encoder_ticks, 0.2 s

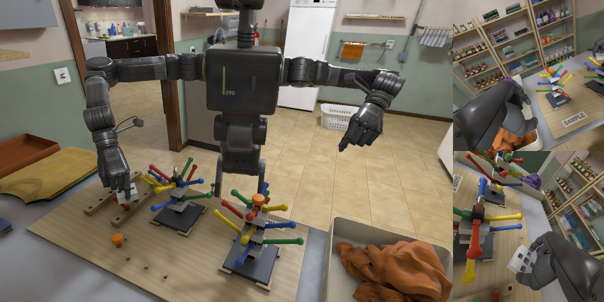R joints 88 66 -101 98 94 -41 -11, 492 -294 167, 1 0 -100, 77 64 1, 32, tips 19 15 124, 14 79 125, 6 45 63, -10 42 57, -20 38 54. L joints 114 103 -105 127 102 -45 10, 361 325 313, 14 -39 -91, -93 26 -26, 18, tips 15 -24 124, 16 -70 125, 6 -44 74, -10 -40 66, -22 -39 60. Torso joints 374. Base. Camera 1015 83 644, -86 -12 -50, -15 99 2
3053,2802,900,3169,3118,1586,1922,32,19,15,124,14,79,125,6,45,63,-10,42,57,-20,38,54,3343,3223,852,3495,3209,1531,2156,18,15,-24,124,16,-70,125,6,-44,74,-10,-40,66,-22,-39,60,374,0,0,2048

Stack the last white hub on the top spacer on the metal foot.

3116,2812,902,3304,2957,1523,2219,17,20,57,110,21,39,111,6,45,63,-10,42,57,-20,38,54,3343,3223,853,3495,3209,1531,2157,18,15,-24,124,15,-70,125,6,-44,74,-10,-41,66,-21,-39,59,374,0,0,2048
